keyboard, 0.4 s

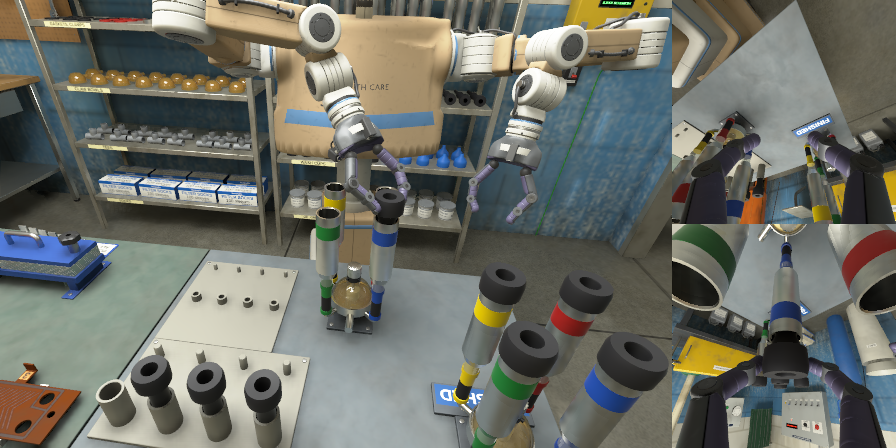R 93 285 525, 44 71 -55, 79 -1 61, 43, tips 0 -28 145, 0 32 146. L 327 357 623, -21 94 -28, 79 0 -61, 54, tips 0 36 146, 0 -35 147. Base. Camera 1357, 1 54 84, 100 -3 0

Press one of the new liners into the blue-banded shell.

R> a1 f18 x14
